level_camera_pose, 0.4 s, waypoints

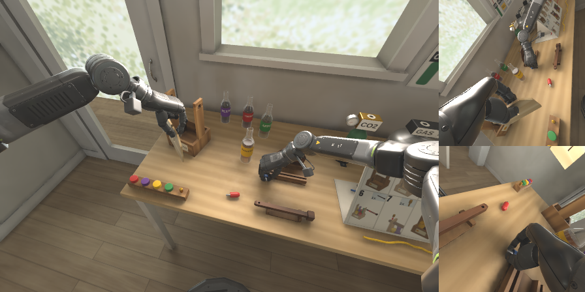R 193 640 428, 0 100 0, -100 0 4, 0, tips 15 38 124, 16 57 125, 7 44 68, -10 40 60, -21 39 54. L -130 365 407, 0 100 0, -86 0 -50, 1, tips 15 -38 124, 24 -53 126, 7 -54 125, -10 -43 56, -22 -41 51. Base. Head -5 46. Camera 655, 0 72 69, 100 0 0
R548660357500600500400500504000t500500500i500500500m500500500r500500500l500500500 L468591352500600500414500450001t500500500i500500500m500500500r500500500l500500500 B500500500 E500500

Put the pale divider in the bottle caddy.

R545659357501600500400501505001t500507498i501493498m500500496r500501497l500501498 L467591352500600500414500449000t500490497i499505498m499505498r500501501
